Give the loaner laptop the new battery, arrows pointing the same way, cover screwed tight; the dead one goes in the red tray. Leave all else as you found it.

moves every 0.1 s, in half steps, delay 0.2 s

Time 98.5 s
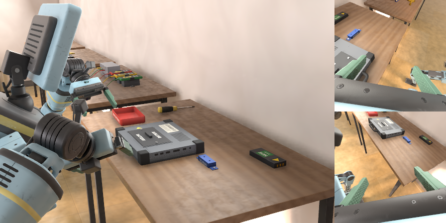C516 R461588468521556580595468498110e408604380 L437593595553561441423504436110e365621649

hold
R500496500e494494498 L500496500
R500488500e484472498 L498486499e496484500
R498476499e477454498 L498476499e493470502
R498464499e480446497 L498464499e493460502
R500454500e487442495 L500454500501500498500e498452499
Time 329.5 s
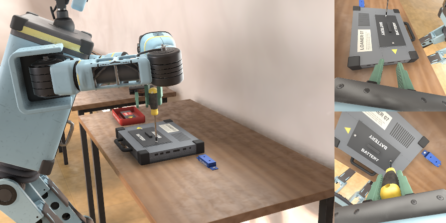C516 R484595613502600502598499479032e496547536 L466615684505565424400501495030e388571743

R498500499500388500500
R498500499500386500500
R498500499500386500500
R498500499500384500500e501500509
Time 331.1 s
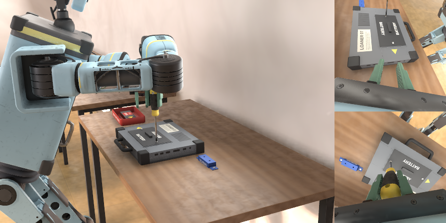C516 R484596612499600495410502544032e496553539 L466615684505565424400501495030e388571743

R500506500500550500500
R497504501500598500500
R499504502500618500500
R499504502500620500500
R499504502500620500500
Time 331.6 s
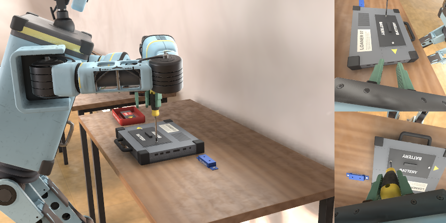C516 R483596612498600496438502579032e496553539 L466615684505565424400501495030e388571743

R499504502500620500500e500494489
R499504502500620500500
R501504503500620500500
R501504503500618500500
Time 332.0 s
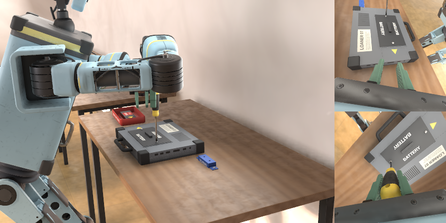C516 R483596612497600499522501598032e496552537 L466615684505565424400501495030e388571743

R501504503500616500500
R502504501500616500500
R502504501500616500500
R502504501500614500500
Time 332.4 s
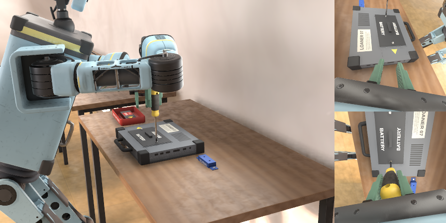C516 R484596613499600502588500547032e496551536 L466615684505565424400501495030e388571743

R502504501500614500500e500490500
R503504499500614500500
R503504499500614500500
R501506498500614500500
